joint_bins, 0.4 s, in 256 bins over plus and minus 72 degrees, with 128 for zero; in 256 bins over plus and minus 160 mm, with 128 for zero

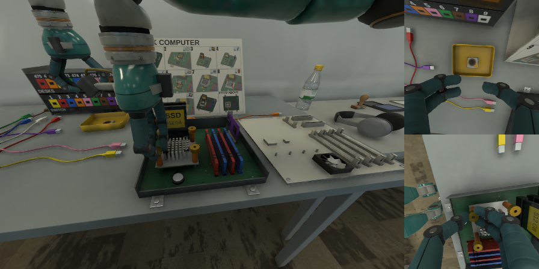R joints 87 24 -70 94 76 -92 92, 407 48 72, 0 0 -100, 100 -10 0, 8, tips 0 -12 145, 12 12 146, -12 13 146. L joints 91 46 -70 52 -94 84 -62, 647 264 126, 9 1 -100, 6 -100 -1, 33, tips 0 26 130, 12 -24 131, -12 -25 131. Torso joints 467. Base. Head -8 33. Camera 195 -12 235, 83 -12 -54, -14 -99 0

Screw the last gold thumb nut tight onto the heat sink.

123 125 134 127 123 122 208 0 128 128 128 128 128 128 128 128 128 128 128 128 128 128 128 128 67 128 128 128 128 128 128 128 128 128 128 128 128 128 128 128
